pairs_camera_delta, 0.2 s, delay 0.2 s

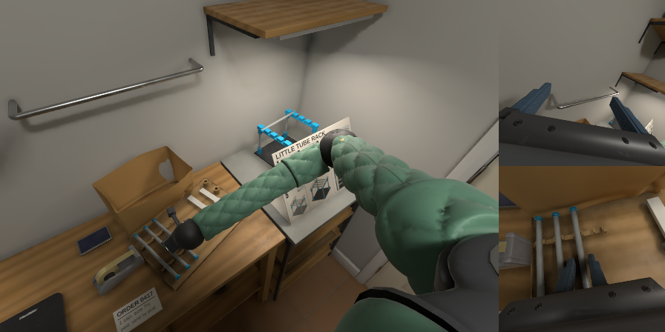R -274 258 839, -49 29 82, 61 -55 57, 25. L -513 -133 314, 3 -65 76, 100 -2 -6, 110. Base. Head -22 45. Camera 810, 1 -71 -71

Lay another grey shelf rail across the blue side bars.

R: position x=-1 y=+3 z=+4 rotation rx=+0.0 ry=+0.0 rz=+0.0 | L: position x=+1 y=+0 z=-1 rotation rx=+0.1 ry=-0.1 rz=+0.1 | base forward=+0 left=+0 turn_left=+0.0 | head pan=+0.1 tilt=+0.0
